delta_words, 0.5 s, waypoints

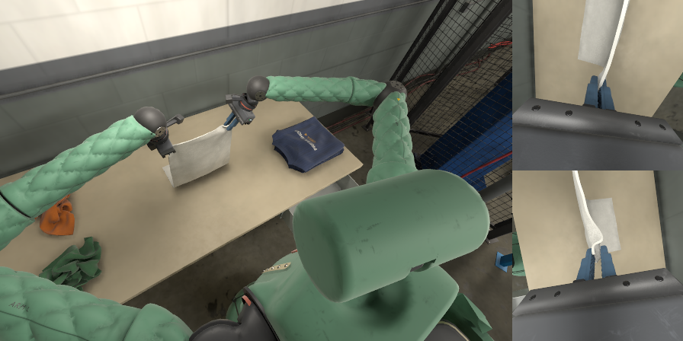R -52 696 696, -52 85 -8, -54 -26 80, 13. L -265 695 550, -3 95 30, 54 27 -80, 3. Base. Camera 1828, 7 82 57, 100 -9 0

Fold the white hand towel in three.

R right 45 down 77 near 66 tipnear 2 tipright 1 close 6 L right 44 down 77 near 66 tipnear 1 tipright 1 close 3
